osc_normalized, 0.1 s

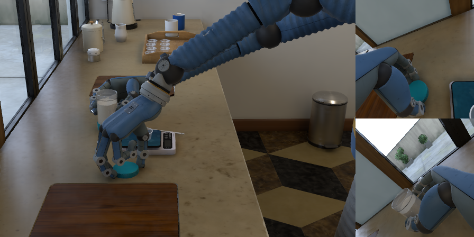R 1013 -201 77, 31 91 -26, 94 -33 -1, 63, tips 26 28 198, 42 116 200, 11 117 199, -18 67 92. L 935 127 25, 1 0 -100, -86 -50 -1, 69, tips 26 -19 198, 42 -114 200, 11 -115 199, -19 -65 104. Camera 804 1406 717, -2 -92 -39, -100 2 0

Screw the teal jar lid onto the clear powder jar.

[0.000, 0.001, 0.000, 0.000, 0.000, 0.000, 0.37, 0.000, 0.000, 0.000, 0.000, 0.000, 0.000, 0.000, 0.000, 0.000, -0.001, 0.006, -0.007, 0.000, 0.001, 0.000, 0.000, 0.000, 0.000, 0.30, 0.000, 0.000, 0.000, 0.000, 0.000, 0.000, 0.000, 0.000, 0.000, 0.000, -0.001, -0.017]
